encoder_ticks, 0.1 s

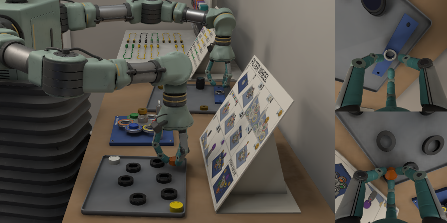R joints 88 39 -93 87 -124 102 66, 558 -241 36, 1 -1 -100, -64 77 -1, 25, tips 0 -20 146, 17 10 146, -19 11 146. L joints 93 41 -103 49 -112 100 44, 622 422 58, 0 0 -100, 40 92 0, 37, tips 0 27 147, 23 -13 146, -22 -13 146. Torso joints 338. Base. Camera 753 -1381 573, -17 93 -33, 98 19 1
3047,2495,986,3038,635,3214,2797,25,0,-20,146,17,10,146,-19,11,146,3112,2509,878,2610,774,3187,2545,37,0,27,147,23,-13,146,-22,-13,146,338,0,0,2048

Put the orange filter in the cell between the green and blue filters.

3054,2511,989,3157,626,3230,2845,10,0,-11,143,5,3,140,-6,3,140,3112,2509,878,2610,774,3187,2545,37,0,27,147,22,-14,146,-22,-13,146,338,0,0,2048
